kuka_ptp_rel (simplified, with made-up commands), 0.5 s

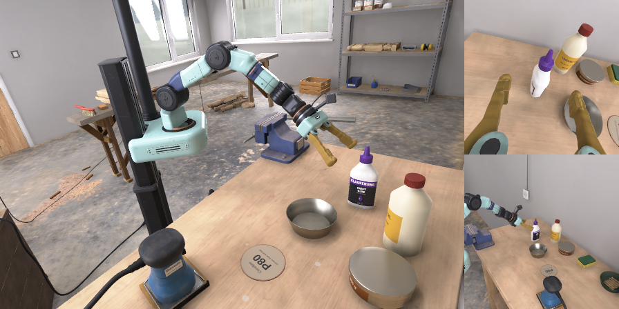R joints 25 51 81 -100 19 -65, 499 -290 143, 52 -61 -59, -76 -65 0, 100. Torso joints 796. Camera 198 -920 502, 3 89 -46, 99 -9 -12

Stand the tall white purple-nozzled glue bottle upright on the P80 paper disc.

PTP_REL {A1 3.30, A2 18.51, A3 -26.00, A4 21.48, A5 -4.08, A6 -25.39}
